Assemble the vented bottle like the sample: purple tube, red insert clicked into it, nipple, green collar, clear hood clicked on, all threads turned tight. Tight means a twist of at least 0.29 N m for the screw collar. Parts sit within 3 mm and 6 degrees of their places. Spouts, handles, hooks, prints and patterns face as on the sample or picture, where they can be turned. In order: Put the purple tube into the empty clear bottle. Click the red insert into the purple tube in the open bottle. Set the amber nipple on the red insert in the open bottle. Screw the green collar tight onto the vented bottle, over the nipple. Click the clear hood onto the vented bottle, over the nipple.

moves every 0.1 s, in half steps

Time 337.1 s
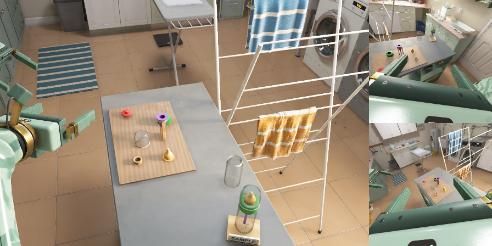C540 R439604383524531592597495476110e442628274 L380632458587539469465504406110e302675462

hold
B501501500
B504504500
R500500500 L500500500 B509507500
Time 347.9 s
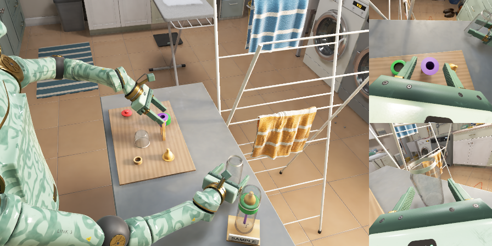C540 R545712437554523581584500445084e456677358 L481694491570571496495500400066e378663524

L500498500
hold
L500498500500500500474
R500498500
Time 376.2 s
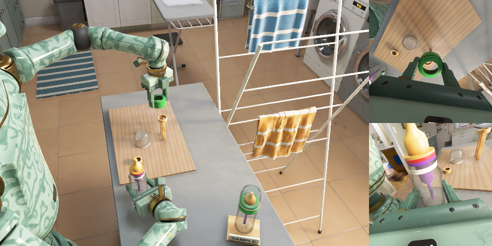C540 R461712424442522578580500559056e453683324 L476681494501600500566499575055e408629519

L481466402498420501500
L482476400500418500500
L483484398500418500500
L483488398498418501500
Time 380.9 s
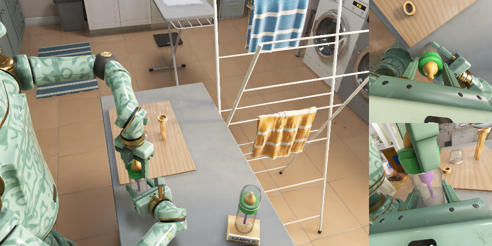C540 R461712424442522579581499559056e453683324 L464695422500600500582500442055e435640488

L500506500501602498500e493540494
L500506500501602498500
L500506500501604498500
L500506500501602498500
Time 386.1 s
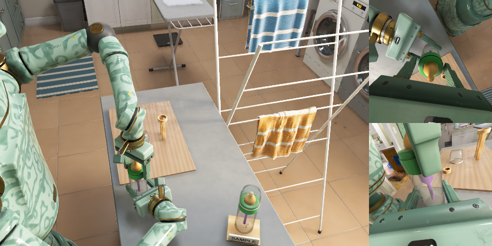C540 R461712424442522579580500559056e452683324 L465695422501600500416500554068e436611481

L499500502500584500500
L499500502500600500500
L500500500500604500500
L500500500500606500500
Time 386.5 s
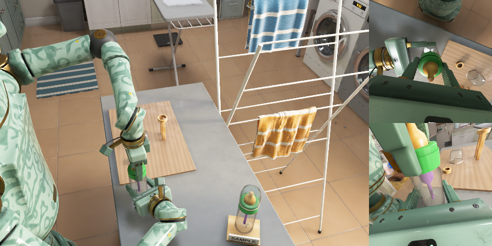C540 R461712424442522579580500559056e452683324 L465695422501600500472500596055e436618485

L500500500500606500500
L500500500500606500500
L500500500500606500500
L500500500500606500500
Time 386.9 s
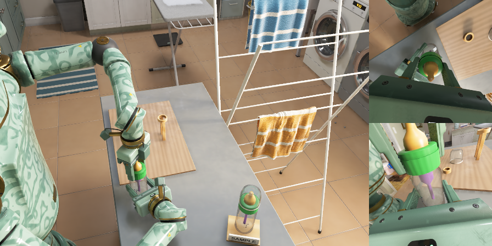C540 R461712424442522579580500559056e453683324 L465695422501600500551500586055e436626487

L500500500500606500500
L500500500502606501500
L500500500502606501500
L500500500500606500500e498536501
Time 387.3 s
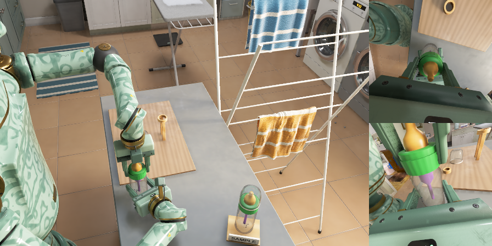C540 R461712424442522579580500559056e452683324 L465695422500600500598500521055e435632487

L500502500500606500500
L500502500500606500500
L500502500500606500500
L500502500501606498500
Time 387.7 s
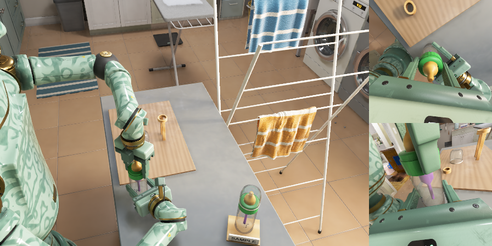C540 R461712424442522579580500559056e453683324 L465695422500600500582500443055e435640488

L500502500501606498500e495536496
L500502500501606498500
L500500500502606501500
L500500500502606499500
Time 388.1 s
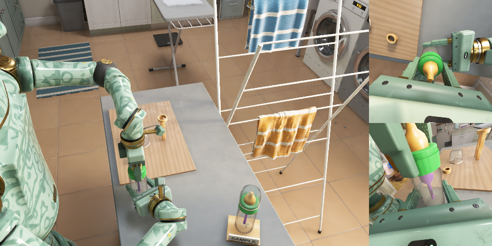C540 R461712424442522579580500559056e453683324 L465696422500600500516500401055e433647487

L500502500501608498500e492538492
L500502500501608498500
L500500500502606499500
L500500500502606499500e493534488
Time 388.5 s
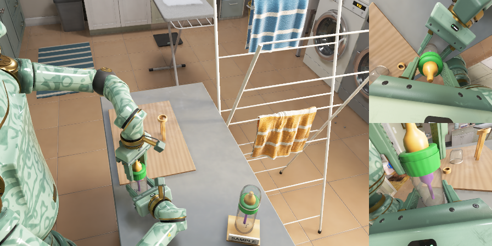C540 R461712424442522579580499559056e452683324 L464696422500600500438500421055e432654485

L500500500501604498500
L500500500501596498500
L500500500501578498500
L500500500501548498500
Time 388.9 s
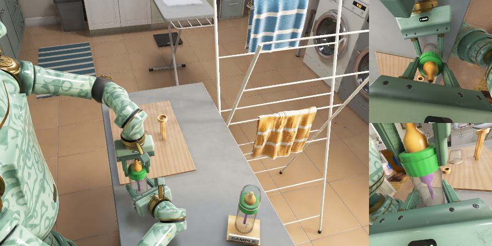C540 R462712424443522579581500558056e452684323 L464696422500600500402500479055e430660483

hold
hold
hold
L500500500501526498500
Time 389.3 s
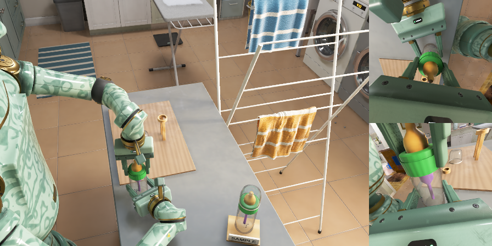C540 R461712424443522579581500558056e452684324 L464696422500600500401500487055e430661483

L500500500501544498500
L500500500501534498500
hold
L500500500501508498500
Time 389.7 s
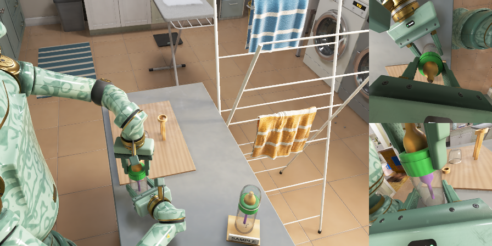C540 R462712424444522580582500558055e452684323 L464696422500600500400500506055e430662482

hold
L500500500501504498525
hold
hold
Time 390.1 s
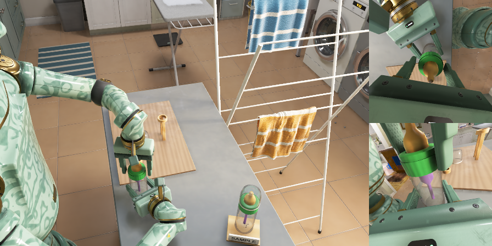C540 R461712424443522579581500559055e452684324 L464696422500600501400500508080e430662482

hold
hold
hold
L499480510499490496500
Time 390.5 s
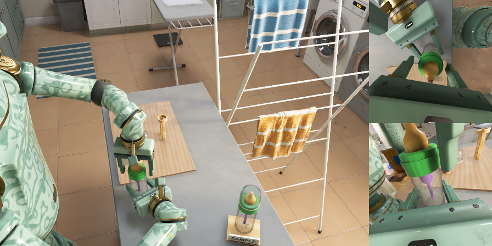C540 R461712424442522579581500559055e452683324 L464696423501600501400501508080e430662482

L497462524498478491500e498476531
L498474553495464486500e477492554
L497498580493450481500e451512574
L496510596490436476500e427528584
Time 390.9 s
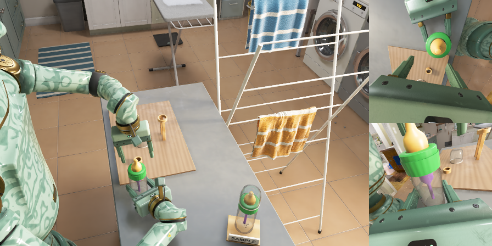C540 R461712424442522579580500559055e452683324 L464692436514599499404513476080e424661493

L497512603485424471500e411536581
L497512601477418469500e399542574
L498510597471416469500e389540563
L498510599467420470500
